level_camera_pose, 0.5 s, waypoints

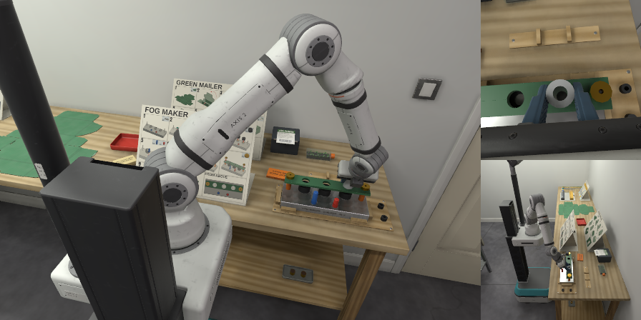R 383 622 791, 12 81 58, 98 0 -20, 32. Base. Camera 734, 2 57 82, 100 -3 0
R596655448512581558598500480032 B500500500

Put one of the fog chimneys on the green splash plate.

R596656448512581558598500480042
